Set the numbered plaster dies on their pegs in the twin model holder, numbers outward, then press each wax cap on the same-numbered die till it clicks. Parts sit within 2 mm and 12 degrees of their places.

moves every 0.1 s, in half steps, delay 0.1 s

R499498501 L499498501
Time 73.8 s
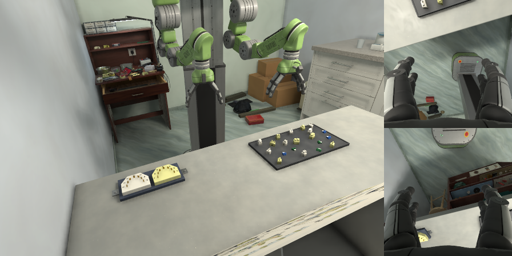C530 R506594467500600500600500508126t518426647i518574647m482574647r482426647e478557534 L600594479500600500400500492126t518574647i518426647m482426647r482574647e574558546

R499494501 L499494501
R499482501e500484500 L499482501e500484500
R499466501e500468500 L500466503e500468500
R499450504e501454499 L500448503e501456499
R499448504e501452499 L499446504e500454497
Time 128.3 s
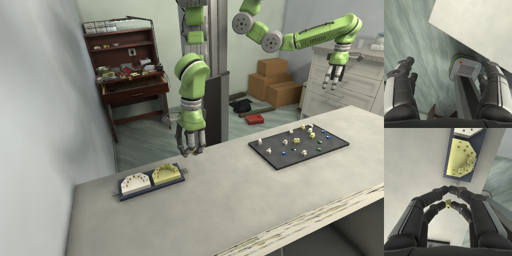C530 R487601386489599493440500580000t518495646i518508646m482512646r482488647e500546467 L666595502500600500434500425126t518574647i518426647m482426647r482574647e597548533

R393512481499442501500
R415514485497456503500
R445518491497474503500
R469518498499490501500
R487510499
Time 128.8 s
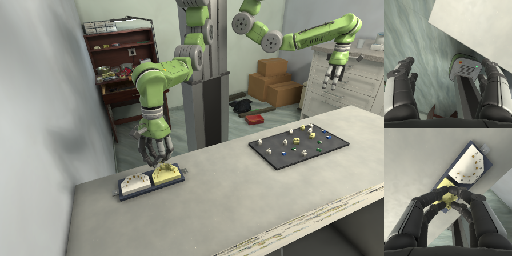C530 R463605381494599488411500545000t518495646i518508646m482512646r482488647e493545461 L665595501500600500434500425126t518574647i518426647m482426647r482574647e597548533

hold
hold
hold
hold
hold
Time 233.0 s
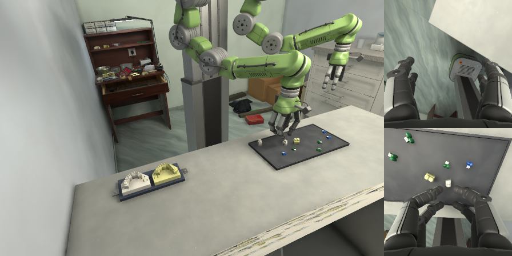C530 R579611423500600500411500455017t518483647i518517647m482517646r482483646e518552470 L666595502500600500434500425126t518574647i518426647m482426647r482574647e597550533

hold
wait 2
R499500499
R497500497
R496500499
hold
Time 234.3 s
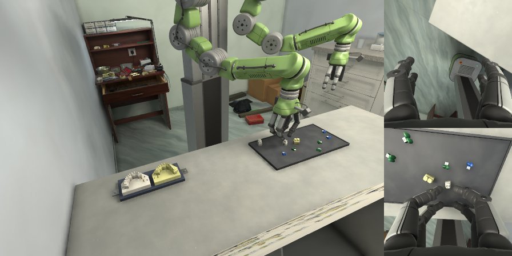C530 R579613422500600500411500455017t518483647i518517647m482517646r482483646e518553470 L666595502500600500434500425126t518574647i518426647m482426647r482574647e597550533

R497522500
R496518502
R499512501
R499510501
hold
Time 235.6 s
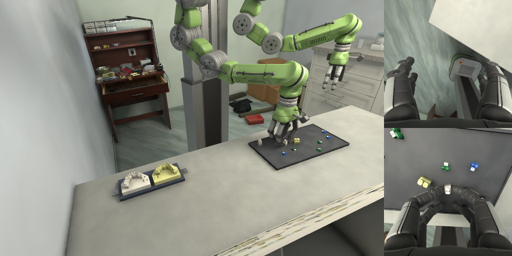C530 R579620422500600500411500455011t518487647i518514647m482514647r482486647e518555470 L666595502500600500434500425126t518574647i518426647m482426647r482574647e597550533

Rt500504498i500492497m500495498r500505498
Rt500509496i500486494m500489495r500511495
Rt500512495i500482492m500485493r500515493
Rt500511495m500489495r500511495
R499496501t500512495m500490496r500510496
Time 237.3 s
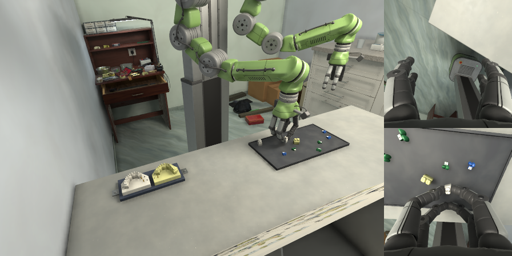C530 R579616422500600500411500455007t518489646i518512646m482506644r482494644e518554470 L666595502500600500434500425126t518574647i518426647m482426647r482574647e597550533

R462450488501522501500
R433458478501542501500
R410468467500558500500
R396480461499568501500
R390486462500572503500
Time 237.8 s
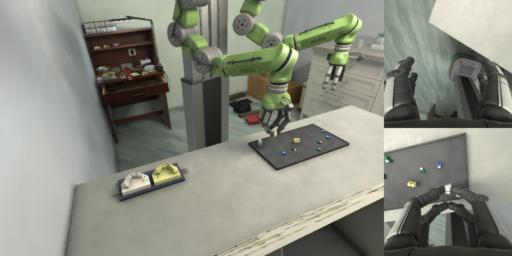C530 R564604416501600500401501487007t518489646i518512646m482506644r482494644e512551472 L666595502500600500434500425126t518574647i518426647m482426647r482574647e597550533

R389490460501574501500
R389494460501574501500
R390496459500574503500
R390496459500574503500
R387498459500574503500
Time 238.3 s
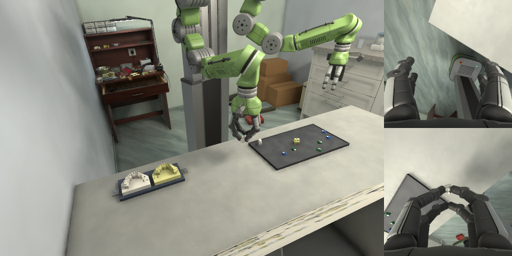C530 R536602405500600500413500550007t518489646i518512646m482506644r482494644e505552475 L666595502500600500434500425126t518574647i518426647m482426647r482574647e597550533

R387498459500574503500
R387498459500574503500
R387500459499574501500
R387500459499574501500
R387500459500574503500
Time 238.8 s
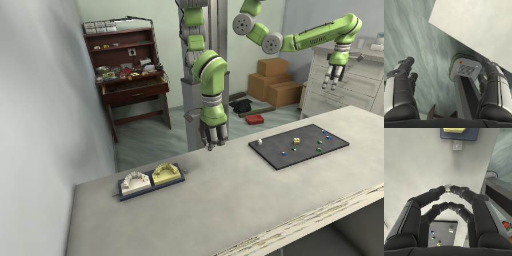C530 R508601394501600501462500593007t518489646i518512646m482506644r482494644e503553470 L666595502500600500434500425126t518574647i518426647m482426647r482574647e597550533

R387502459500574503500
R387502459500572503500
R387502459500572503500
R387504459499574501500
R389506460499572501500
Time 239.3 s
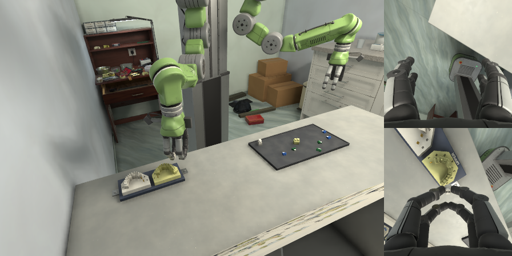C530 R482602384500600501520499598007t518489646i518512646m482506644r482494644e496553458 L666595501500600500434500425126t518574647i518426647m482426647r482574647e597550533

R394508463499568501500
R407510467500558503500
R426514473500546503500
R451516481499528501500
R474518492499514501500
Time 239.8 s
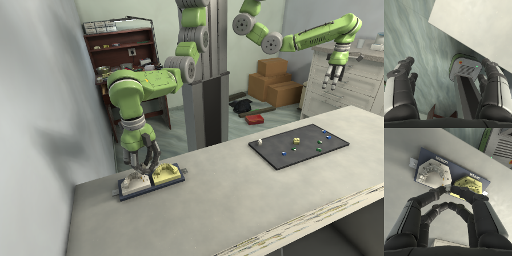C530 R455605374501600501571498571007t518489646i518512646m482506644r482494644e485551445 L665595501500600500434500425126t518574647i518426647m482426647r482574647e597550533

R490510499499504501500
R499502501
hold
hold
hold
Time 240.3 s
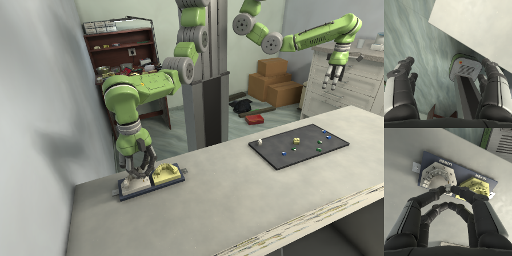C530 R453607373500600501573499568007t518489646i518512646m482506644r482494644e484552443 L665595501500600500434500425126t518574647i518426647m482426647r482574647e597550533

hold
hold
hold
R502498504
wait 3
R500506503
R500514503
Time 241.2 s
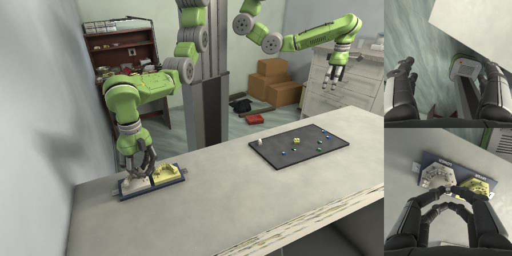C530 R454608373500600501573499568007t518489646i518512646m482506644r482494644e484552443 L665595501500600500434500425126t518574647i518426647m482426647r482574647e597550533

R500518503
R499516504
R497514506
R497510506
R499508504
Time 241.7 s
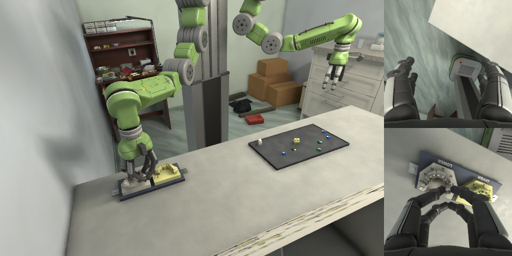C530 R453612374500600501573499568007t518489646i518512646m482506644r482494644e484553444 L665595501500600500434500425126t518574647i518426647m482426647r482574647e597550533

R500508503
R500510503
R500510503
R500506503
hold
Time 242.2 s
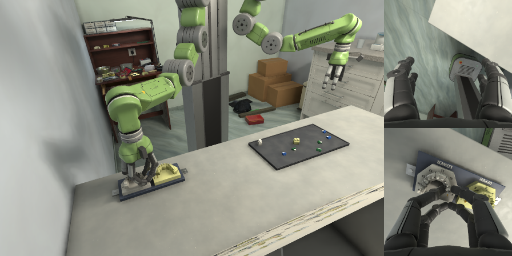C530 R453615374500600501573499568007t518489646i518512646m482506644r482494644e484554444 L665595501500600500434500425126t518574647i518426647m482426647r482574647e597550533

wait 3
Rt500506498i500491497m500495498r500505498
Rt500499500i500499500m500499500r500501500
Ri500501500m500501500r500499500
Rt500499500i500502500m500502500r500498500
Rt500498500m500502500r500498500
Rt500497500i500503500m500503500r500497500
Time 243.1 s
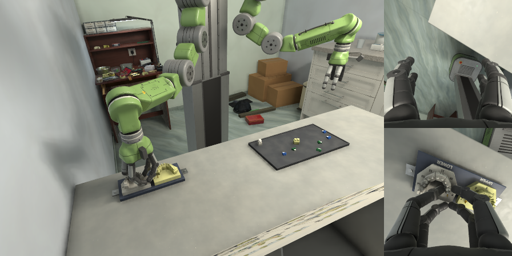C530 R453615374500600501573499568011t518487647i518514647m482508645r482492645e484554444 L665595501500600500434500425126t518574647i518426647m482426647r482574647e597550533

Rt500497500m500503500r500497500
Rm500504500r500496500
Rm500505501r500495501
Rm500505502r500495502
Rm500504502r500496502
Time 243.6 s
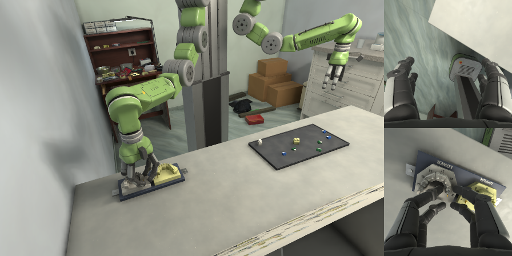C530 R453615374500600501573499568017t518484647i518517647m482512645r482488645e484554444 L665595501500600500434500425126t518574647i518426647m482426647r482574647e597550533

Rm500503501r500497501
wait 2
R501480501r500499500
R503464503t500499500
R513456507
R533460515500498500500
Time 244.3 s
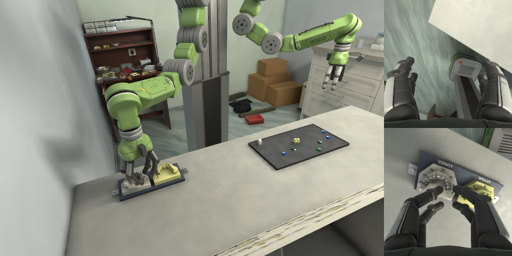C530 R453612374500600501573499568017t518483647i518517647m482516646r482483646e484553444 L665595501500600500434500425126t518574647i518426647m482426647r482574647e597550533

R568468524501492501500
R600478534504484504500
R621486541506480506500
R631490542506480506500
R634494545506480506500
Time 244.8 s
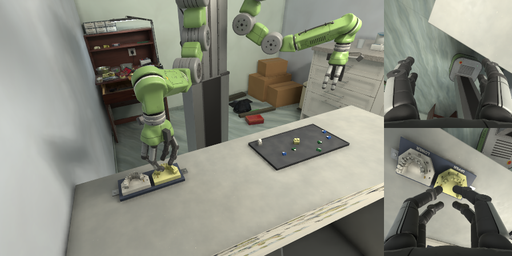C530 R472604380497600502566500575018t518483647i518517647m482517646r482483646e493555453 L665595501500600500434500425126t518574647i518426647m482426647r482574647e597550533

R635498546506478506500
R634500545506478506500
R634500545506478506500
R634498545506480506500
R634500545506480506500
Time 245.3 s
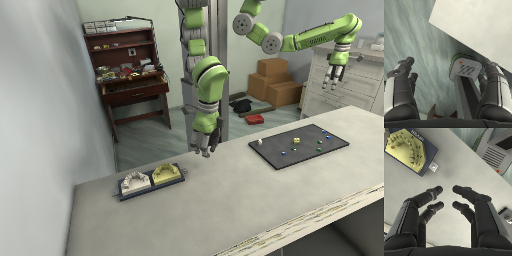C530 R507603392490599505551501586018t518483647i518517647m482517646r482483646e504556464 L666595502500600500434500425126t518574647i518426647m482426647r482574647e597550533

R634502545506480506500
R634502545506478506500
R634502545503478506500
R634502545503480506500
R634504545503480506500
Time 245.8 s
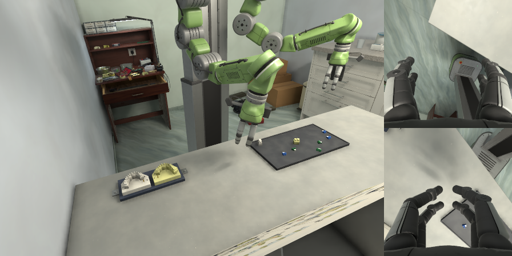C530 R541604404482598506534501594018t518483647i518517647m482517646r482483646e513555465 L666595502500600500434500425126t518574647i518426647m482426647r482574647e597550533

R634504545503478506500
R634508545503478506500e575480480 Le501502499
R630510544503480506500
R610514538502484504500
R587516531501488501500
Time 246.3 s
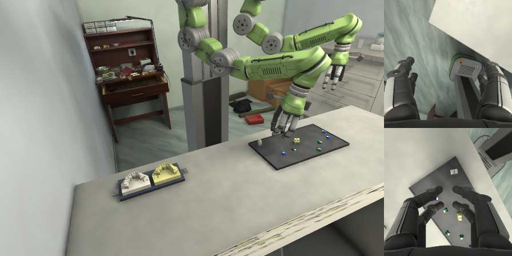C530 R575606415474596504516500599018t518483647i518517647m482517646r482483646e531551460 L666595502500600500434500425126t518574647i518426647m482426647r482574647e597550533

R556520520500492500500
R527520509
R507514504
hold
hold
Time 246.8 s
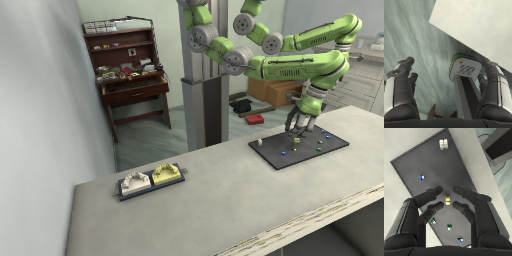C530 R588610420472596503510500599018t518483647i518517647m482517646r482483646e540551459 L666595502500600500434500425126t518574647i518426647m482426647r482574647e597550533

hold
hold
hold
hold
R496500499
hold
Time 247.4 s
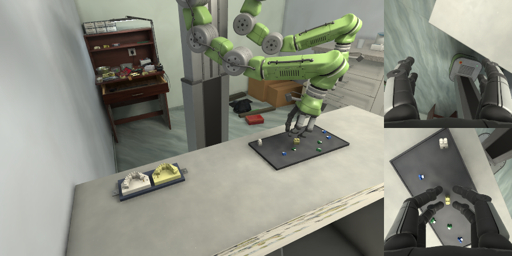C530 R588610420472596503510500599018t518483647i518517647m482517646r482483646e540551459 L666595502500600500434500425126t518574647i518426647m482426647r482574647e597550533

hold
hold
R497508500
R497518500
R497524500
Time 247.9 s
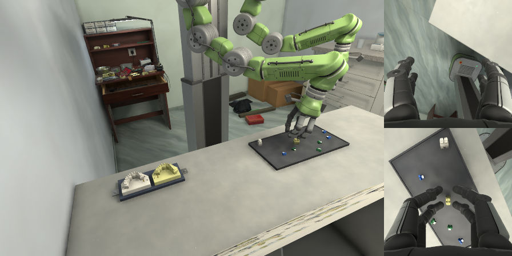C530 R588612420472596503510500599018t518483647i518517647m482517646r482483646e540551459 L666595502500600500434500425126t518574647i518426647m482426647r482574647e597550533

R499522501
R497520500
R496518502
R496514502
R499508501
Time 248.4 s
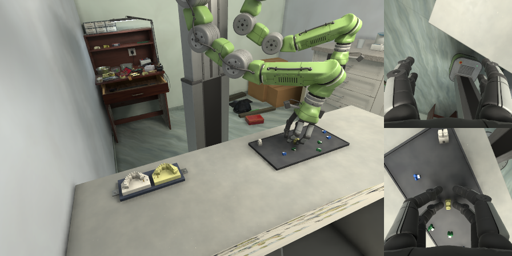C530 R588617420472596503510500599018t518483647i518517647m482517646r482483646e540553459 L666595502500600500434500425126t518574647i518426647m482426647r482574647e597550533

hold
hold
hold
R497500500
hold
hold
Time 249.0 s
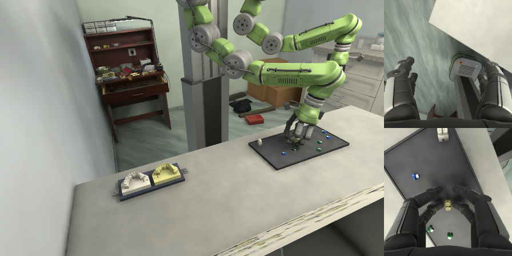C530 R588619420472596503510500599018t518483647i518517647m482517646r482483646e540554459 L666595502500600500434500425126t518574647i518426647m482426647r482574647e597550533

hold
Rt500505500i500494500m500495500r500505500
hold
Rt500505500i500494500
Rt500505500i500494499m500495500r500505500
Rt500505500i500494500m500500499r500500499
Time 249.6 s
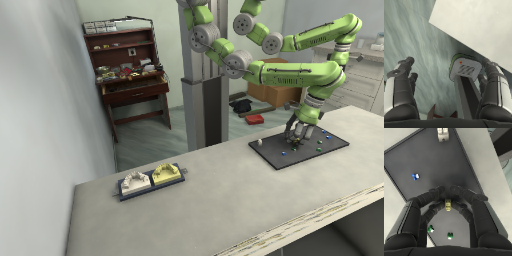C530 R588619420472596503510500599007t518488647i518511647m482513647r482486647e540554459 L666595502500600500434500425126t518574647i518426647m482426647r482574647e597550533

Rt500505500i500494500m500500499r500500499
Rt500505500
Rt500502498i500496497m500494498r500507498
R497496500t500506496i500491494m500488496r500512496
R497490500t500502498i500496497m500493498r500507498
R497486500
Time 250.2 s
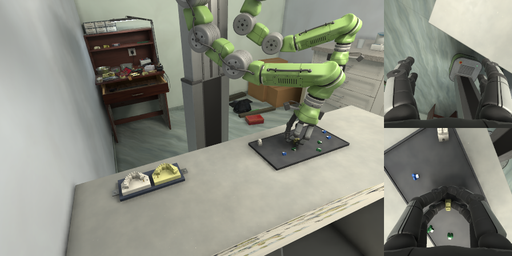C530 R588618420472596503510500599000t518493646i518506646m482513646r482487646e540554459 L666595502500600500434500425126t518574647i518426647m482426647r482574647e597550533

R499484501
R497488503
hold
hold
hold
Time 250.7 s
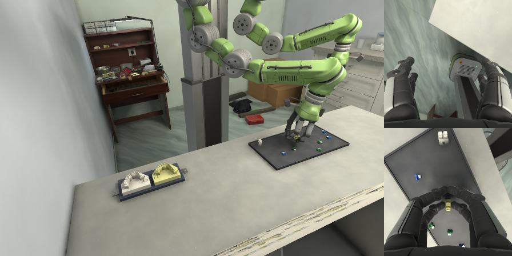C530 R588616420472596503510500599000t518493646i518506646m482513646r482487646e540553459 L666595502500600500434500425126t518574647i518426647m482426647r482574647e597550533

R497480500
R493460499500498500500
R477448492500492500500
R452448484500482500500
R416456472500464500500
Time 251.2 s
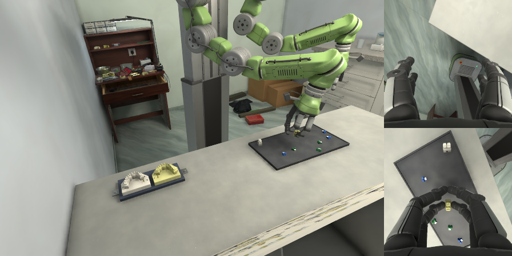C530 R585608418472596501506500600000t518493646i518506646m482513646r482487646e539551460 L666595502500600500434500425126t518574647i518426647m482426647r482574647e597550533

R386470463500448500500
R369482458501442501500t500501499i500497499
R363488455500442503500
R365492454500444503500
R365494454499446501500t500502499
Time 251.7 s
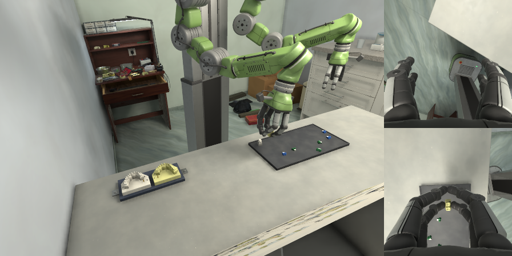C530 R556601408475596489462500592000t518492646i518506646m482513646r482487646e519551467 L666595502500600500434500425126t518574647i518426647m482426647r482574647e597550533

R366496452499446501500
R366498455499448501500
R365500454499448501500
R363500452499448501500
R365500454499446501500
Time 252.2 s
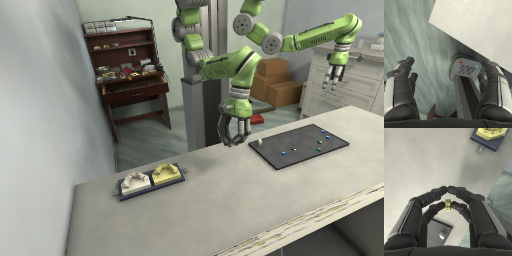C530 R522601395483596479424501565000t518492646i518506646m482513646r482487646e504553477 L666595502500600500434500425126t518574647i518426647m482426647r482574647e597550533

R365502454499446501500
R363502452499444501500
R363504452499442501500
R365506454497440500500
R369510455497442500500
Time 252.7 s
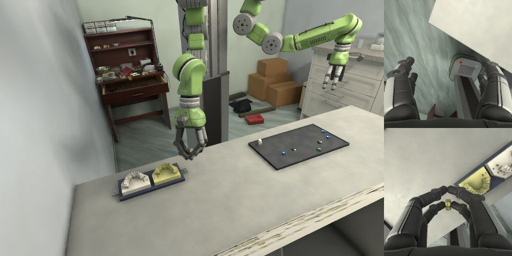C530 R488601382495596474402501521000t518492646i518506646m482513646r482487646e501553475 L666595502500600500434500425126t518574647i518426647m482426647r482574647e597550533

R385512462497448503500
R407514470497458503500
R439518480499476501500
R467518491500490500500
R489514497
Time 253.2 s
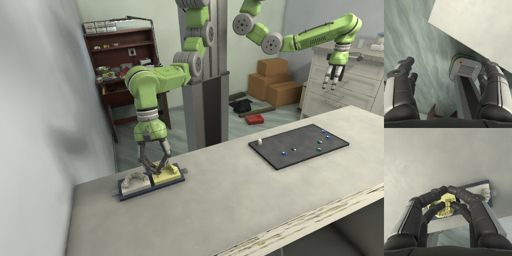C530 R465606373505596473401501485000t518492646i518506646m482513646r482487646e492551462 L665595501500600500434500425126t518574647i518426647m482426647r482574647e597550533

hold
hold
hold
Re502492504
hold
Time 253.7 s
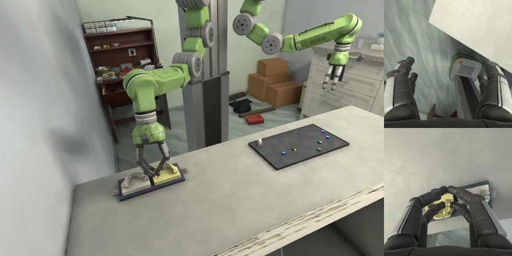C530 R464607373504596473401500485000t518492646i518506646m482513646r482487646e492551461 L666595501500600500434500425126t518574647i518426647m482426647r482574647e597550533

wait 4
R500496503
hold
R500498503
hold
hold
R500508503
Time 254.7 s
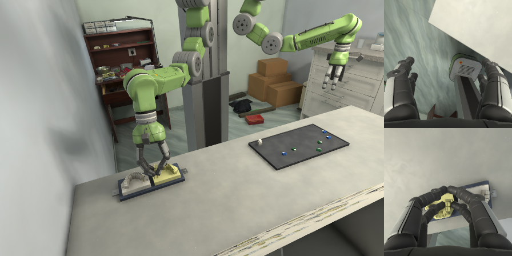C530 R464607373504596473401500485000t518492646i518506646m482513646r482487646e492551461 L666595501500600500434500425126t518574647i518426647m482426647r482574647e597550533

R500516503497500500500
R500520503
R500518503
R499512504
R499510504
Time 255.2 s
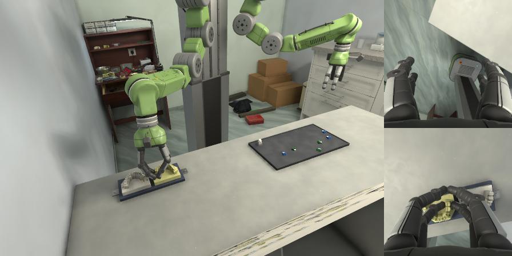C530 R464610373504596472401500485000t518492646i518506646m482513646r482487646e492552462 L666595501500600500434500425126t518574647i518426647m482426647r482574647e597550533

R499508504
R500510503
R500510503
R500510503
R500504503500500500500
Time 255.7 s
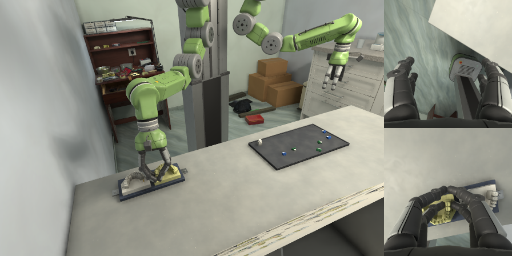C530 R464613374504596472401500485000t518492646i518506646m482513646r482487646e492553462 L666595501500600500434500425126t518574647i518426647m482426647r482574647e597550533

hold
hold
hold
R499500501
hold
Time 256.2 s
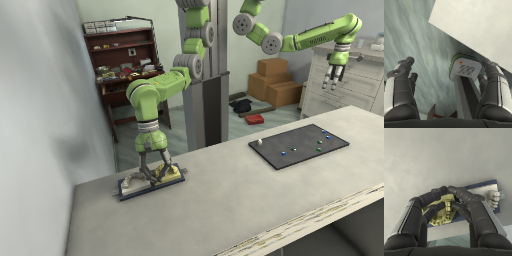C530 R464614374504596472401500485000t518492646i518506646m482513646r482487646e492553462 L665595501500600500434500425126t518574647i518426647m482426647r482574647e597550533

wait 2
Rt500501500i500498499m500495499r500505499
Rt500497500i500503500m500499499r500501499
Rt500492501i500509501m500503500r500497500
Rt500491501i500511501m500504500r500496500
Rm500504501
